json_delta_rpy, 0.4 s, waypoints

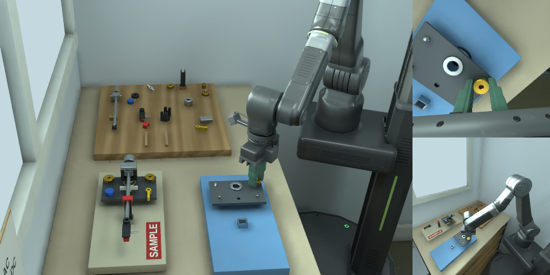R 258 457 73, 0 -1 -100, -40 -92 1, 23. Base. Camera 162 1512 888, 18 -81 -55, -97 -24 4

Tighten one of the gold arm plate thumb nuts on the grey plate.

{"arm": {"position": {"x": 0.1, "y": 1.0, "z": -0.7}, "rotation": {"roll": 0.6, "pitch": -0.2, "yaw": -55.1}, "grip": 0.00}, "base": {"forward": -0.1, "left": 0.0, "turn_left": 0.0}}
